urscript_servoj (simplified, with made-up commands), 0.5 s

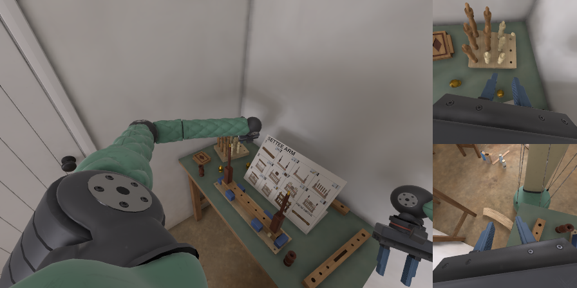R joints 87 34 -108 106 112 -100 47, 590 -131 248, -62 -26 -74, -39 92 0, 46. L joints 45 62 -56 96 37 -80 -87, 818 590 190, 33 42 -84, 85 -52 8, 32. Torso joints 823. Base. Camera 123 68 835, 52 59 -62, 74 -67 -1
right: servoj([1.5118, 0.6017, -1.8891, 1.8430, 1.9633, -1.7393, 0.8279])
right: rq_move(149)
left: servoj([0.7910, 1.0804, -0.9772, 1.6678, 0.6500, -1.4009, -1.5245])
left: rq_move(181)
set_torso([0.823])
set_base([0.000, 0.000, 0.0000])

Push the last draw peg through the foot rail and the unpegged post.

right: servoj([1.5121, 0.6025, -1.8889, 1.8449, 1.9634, -1.7387, 0.8291])
left: servoj([0.8809, 0.9105, -0.9791, 1.2504, 0.6059, -1.4361, -1.5316])
set_base([0.000, 0.000, -0.0003])
